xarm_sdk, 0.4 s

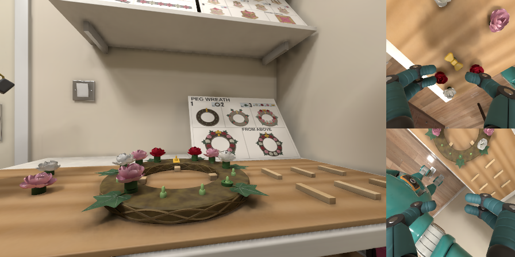R 300 -143 1169, -1 1 -100, 70 -71 -1, 49, tips 0 -33 130, 12 32 131, -12 32 131. L 469 348 947, 0 0 -100, -67 -74 0, 49, tips 0 34 130, 12 -32 131, -12 -32 131. Base. Head -9 0. Camera 184 -15 981, 99 -16 0, -16 -99 0
right.set_servo_cartesian([299.6, -143.1, 1169.0, -179.3, 0.1, 44.8])
right.set_gripper_position(327)
right.move_thumb(0.0, -33.4, 130.0)
right.move_index(11.5, 32.2, 131.2)
right.move_middle(-11.5, 32.2, 131.4)
left.set_servo_cartesian([469.4, 348.0, 947.4, 179.9, -0.1, -41.8])
left.set_gripper_position(329)
left.move_thumb(0.0, 33.6, 130.1)
left.move_index(11.5, -32.1, 131.0)
left.move_middle(-11.5, -32.3, 131.2)
base.move(0.0, 0.0, 0.0)
head.move(-9.4, 0.0)

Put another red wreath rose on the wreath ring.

right.set_servo_cartesian([299.7, -143.1, 1168.6, -179.4, 0.2, 44.8])
right.set_gripper_position(331)
right.move_thumb(0.0, -33.6, 129.8)
right.move_index(11.5, 32.4, 131.2)
right.move_middle(-11.5, 32.9, 131.5)
left.set_servo_cartesian([447.3, 399.8, 926.4, 180.0, 0.2, -43.2])
left.set_gripper_position(332)
left.move_thumb(0.0, 33.7, 130.0)
left.move_index(11.5, -32.6, 130.8)
left.move_middle(-11.5, -32.4, 131.1)
base.move(0.0, 0.1, 0.0)
